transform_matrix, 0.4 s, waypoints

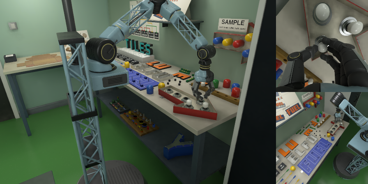R 634 -202 80, 0 0 -100, -87 49 0, 28, tips 0 -24 176, 30 8 174, 0 27 180, -30 5 172. Camera -161 -1074 630, 34 84 -42, 92 -39 -4
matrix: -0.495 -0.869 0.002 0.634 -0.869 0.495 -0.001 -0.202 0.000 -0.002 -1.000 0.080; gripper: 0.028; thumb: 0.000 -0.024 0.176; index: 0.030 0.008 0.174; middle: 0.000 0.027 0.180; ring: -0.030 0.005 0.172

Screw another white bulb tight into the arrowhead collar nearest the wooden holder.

matrix: -0.508 -0.862 -0.001 0.631 -0.862 0.508 -0.003 -0.204 0.003 0.000 -1.000 0.079; gripper: 0.036; thumb: 0.000 -0.029 0.175; index: 0.030 0.022 0.176; middle: 0.000 0.033 0.179; ring: -0.030 0.020 0.175
